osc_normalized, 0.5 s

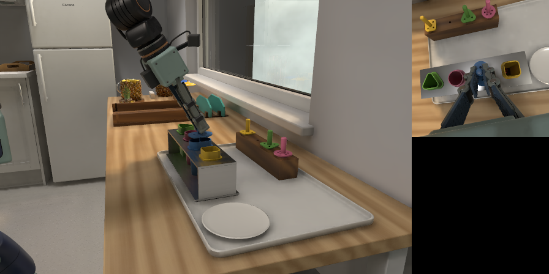R 475 -99 143, 49 -12 -86, -23 -97 0, 11. Camera 64 -686 323, 57 77 -29, 81 -59 -1

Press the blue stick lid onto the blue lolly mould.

[-0.002, -0.007, -0.122, -0.013, 0.002, 0.001, 1.00]
